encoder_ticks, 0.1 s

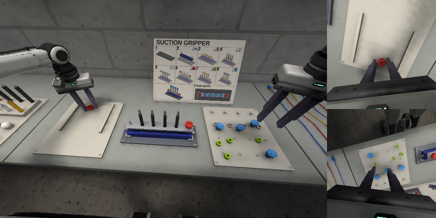R joints 109 67 -93 112 -78 100 -112, 401 -323 140, 0 0 -100, 38 92 0, 44. L joints 97 53 -106 75 97 -81 46, 536 391 15, 0 0 -100, -43 90 0, 37. Torso joints 334. Base. Head 3 47. Camera 149 5 444, 68 4 -74, 6 -100 0
3283,2815,986,3325,1158,3186,776,44,3150,2653,842,2900,3150,1128,2575,37,334,0,0,2048,2086,2587

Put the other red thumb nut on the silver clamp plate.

3282,2816,986,3325,1158,3186,776,44,3150,2653,842,2900,3150,1128,2575,0,334,0,0,2048,2086,2587
